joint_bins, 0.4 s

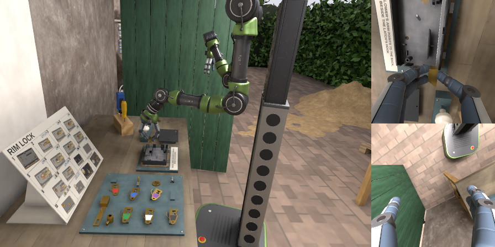R joints 41 2 136 -35 -110 -143, 304 -490 328, 0 0 -100, 14 99 0, 126, tips 0 -75 146, 12 74 147, -12 74 147. L joints -4 -9 102 -16 -57 -154, 462 216 71, -3 -1 -100, 95 30 -3, 12, tips 0 14 144, 12 -15 146, -12 -14 146. Torso joints 813. Base. Camera 9 1281 616, 23 -90 -37, -96 -27 6

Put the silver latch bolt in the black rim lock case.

128 128 128 128 128 128 255 128 128 128 128 128 128 128 128 128 129 126 128 128 131 128 0 128 128 128 128 128 128 128 128 128 128 128 128 128
